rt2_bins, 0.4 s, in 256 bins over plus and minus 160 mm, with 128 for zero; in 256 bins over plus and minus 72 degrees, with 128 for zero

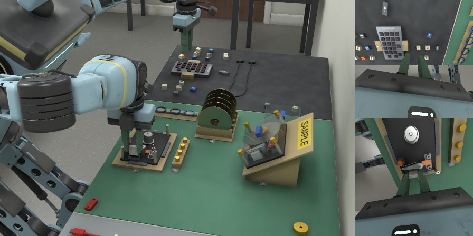R 414 -117 52, 0 0 -100, 100 0 0, 23. L 446 377 132, 0 0 -100, -23 -97 0, 22. Base. Camera 774 -1112 765, -20 84 -51, 97 23 0

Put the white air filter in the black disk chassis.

0 128 127 125 128 128 128 255 128 128 128 128 128 128 204 128 128 128
